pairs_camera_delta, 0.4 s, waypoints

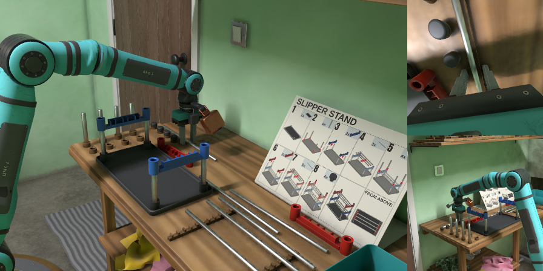R -59 15 1525, -3 91 41, 81 -22 54, 34. Base. Camera 671, 2 -91 -41

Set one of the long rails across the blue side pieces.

position x=+0 y=+0 z=+0 rotation rx=+0.5 ry=+0.1 rz=-0.2 grip=-34 | base forward=+0 left=+0 turn_left=+0.0
